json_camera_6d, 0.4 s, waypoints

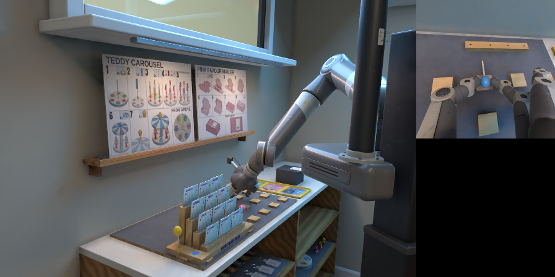R 82 238 1417, -45 66 61, 66 -22 72, 19, tips 0 -23 175, 30 107 171, 0 19 177, -30 106 171. Base. Camera 478, 3 -99 -14
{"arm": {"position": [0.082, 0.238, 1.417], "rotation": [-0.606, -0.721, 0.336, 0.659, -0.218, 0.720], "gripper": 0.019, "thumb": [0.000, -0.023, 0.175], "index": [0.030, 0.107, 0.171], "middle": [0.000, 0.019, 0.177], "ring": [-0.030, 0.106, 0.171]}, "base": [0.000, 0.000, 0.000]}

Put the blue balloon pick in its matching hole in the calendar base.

{"arm": {"position": [0.082, 0.207, 1.413], "rotation": [-0.606, -0.721, 0.336, 0.659, -0.219, 0.720], "gripper": 0.004, "thumb": [0.000, -0.018, 0.174], "index": [0.030, 0.108, 0.170], "middle": [0.000, 0.010, 0.174], "ring": [-0.030, 0.098, 0.175]}, "base": [0.000, 0.000, 0.000]}
